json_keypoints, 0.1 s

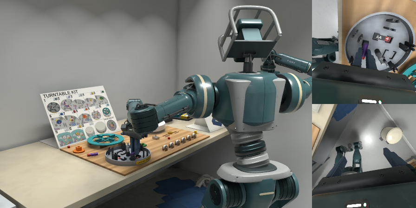R 307 -293 264, -1 0 -100, 0 -100 0, 110. L 169 455 50, 1 0 -100, 82 58 1, 12. Base. Camera -1096 687 531, 95 -25 -20, -25 -97 1
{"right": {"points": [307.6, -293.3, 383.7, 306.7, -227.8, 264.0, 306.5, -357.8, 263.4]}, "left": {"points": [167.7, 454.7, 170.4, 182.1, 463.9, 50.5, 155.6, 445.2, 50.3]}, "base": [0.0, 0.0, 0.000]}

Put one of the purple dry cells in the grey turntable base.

{"right": {"points": [307.5, -293.3, 383.4, 306.6, -227.8, 263.7, 306.4, -357.8, 263.1]}, "left": {"points": [168.3, 454.7, 167.2, 177.9, 460.5, 47.3, 161.5, 449.0, 47.1]}, "base": [-0.2, 0.1, 0.000]}
